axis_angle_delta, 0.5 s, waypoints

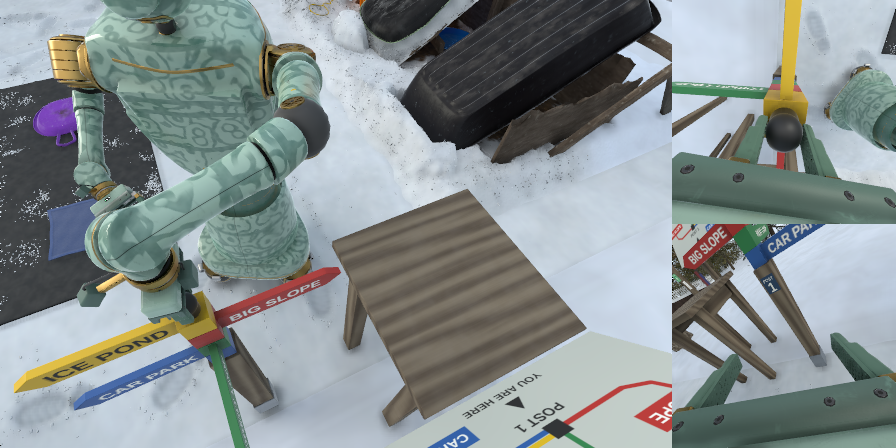R 310 -215 695, 66 68 -31, 62 -73 -29, 110. L 626 110 971, 0 0 -100, -95 -32 0, 40. Base. Camera 849 369 1565, -56 -2 -83, -5 100 1

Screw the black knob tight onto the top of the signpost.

right position: 0.0 0.0 0.0; rotation: -0.48 -0.88 -0.06 0.1
left position: 0.0 -0.1 0.0; rotation: 0.00 0.00 -1.00 11.8; gripper: 3.5
